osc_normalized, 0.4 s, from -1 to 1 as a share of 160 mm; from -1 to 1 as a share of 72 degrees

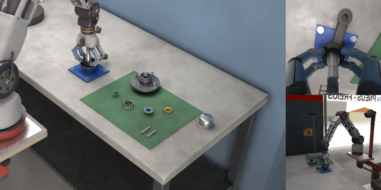R 765 149 45, 0 0 -100, 29 -96 0, 34, tips 19 -26 130, 18 25 130, -18 24 130, -18 -26 130. Base. Camera -210 -1051 1049, 59 53 -61, 70 -72 5

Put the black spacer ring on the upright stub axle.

[0.001, 0.002, -0.039, 0.000, 0.000, 0.000, 0.43, 0.001, -0.041, 0.015, 0.000, 0.071, 0.029, 0.000, 0.069, 0.026, 0.000, -0.074, 0.023, 0.000, 0.000, 0.000]
